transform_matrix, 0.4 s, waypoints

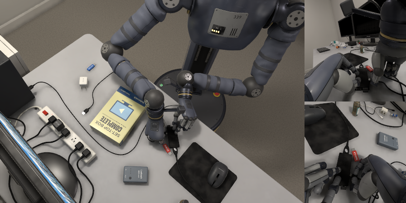R 466 -167 2, -29 27 -92, 95 -5 -32, 0, tips 17 35 107, 20 54 109, 7 45 63, -10 43 56, -22 42 51. L 452 -117 31, 64 -25 -73, -72 -52 -45, 1, tips 15 -33 122, 17 -55 126, 7 -43 75, -10 -41 66, -22 -39 60. Base. Camera 880 -230 1028, -48 0 -88, -14 99 7
right matrix: 0.129 0.947 -0.293 0.466 0.962 -0.048 0.268 -0.167 0.240 -0.316 -0.918 0.002; gripper: 0.000; thumb: 0.017 0.035 0.107; index: 0.020 0.054 0.109; middle: 0.007 0.045 0.063; ring: -0.010 0.043 0.056; little: -0.022 0.042 0.051
left matrix: 0.265 -0.723 0.638 0.452 -0.815 -0.521 -0.253 -0.117 0.516 -0.453 -0.727 0.031; gripper: 0.001; thumb: 0.015 -0.033 0.122; index: 0.017 -0.055 0.126; middle: 0.007 -0.043 0.075; ring: -0.010 -0.041 0.066; little: -0.022 -0.039 0.060
base: 0.000 0.000 0.000

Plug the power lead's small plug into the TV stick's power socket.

right matrix: 0.128 0.947 -0.296 0.466 0.962 -0.047 0.267 -0.167 0.239 -0.319 -0.917 0.001; thumb: 0.018 0.044 0.102; index: 0.021 0.046 0.104
left matrix: 0.265 -0.723 0.637 0.453 -0.816 -0.521 -0.252 -0.117 0.514 -0.453 -0.728 0.022; gripper: 0.000; thumb: 0.020 -0.071 0.102; index: 0.026 -0.011 0.096; middle: 0.007 -0.043 0.072; ring: -0.010 -0.041 0.063; little: -0.021 -0.039 0.057
